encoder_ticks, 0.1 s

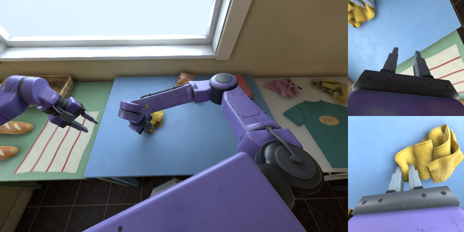R joints 80 21 86 102 36 111 12, 440 -25 847, 10 -14 -99, 55 -82 17, 18. L joints 113 51 65 102 91 89 -144, 489 186 963, -10 -25 -96, -34 92 -20, 39. Torso joints 729. Base. Head -24 57. Camera 113 -28 1431, 49 -22 -84, -41 -91 0
2954,2285,3022,3209,2456,3315,2185,18,3338,2633,2782,3209,3084,3056,414,39,729,0,0,2048,1775,2701

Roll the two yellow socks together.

2956,2288,3017,3205,2456,3315,2179,14,3337,2632,2782,3207,3085,3057,413,39,729,0,0,2048,1775,2701
